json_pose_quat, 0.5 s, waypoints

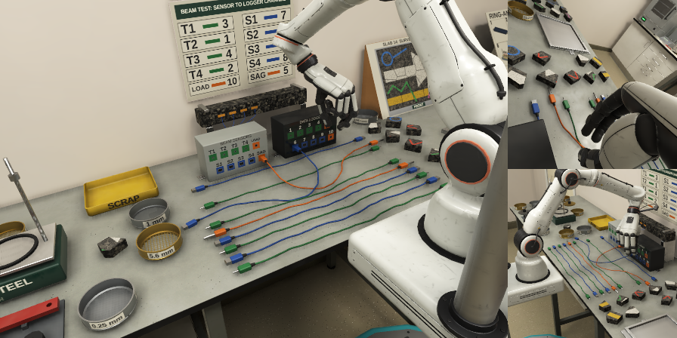R 584 -91 119, 3 -2 -100, -77 -64 -1, 19, tips 22 46 177, 34 86 178, 9 87 178, -14 57 94, -30 55 84. Base. Camera -234 552 539, 80 -34 -49, -44 -90 -9
{"arm": {"position": [0.584, -0.091, 0.119], "rotation": [0.003, 0.905, -0.424, 0.018], "gripper": 0.019, "thumb": [0.022, 0.046, 0.177], "index": [0.034, 0.086, 0.178], "middle": [0.009, 0.087, 0.178], "ring": [-0.014, 0.057, 0.094], "little": [-0.030, 0.055, 0.084]}, "base": [0.000, 0.000, 0.000]}

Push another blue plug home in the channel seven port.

{"arm": {"position": [0.593, -0.173, 0.081], "rotation": [0.013, 0.749, -0.663, 0.010], "index": [0.034, 0.087, 0.178], "little": [-0.030, 0.055, 0.083]}}
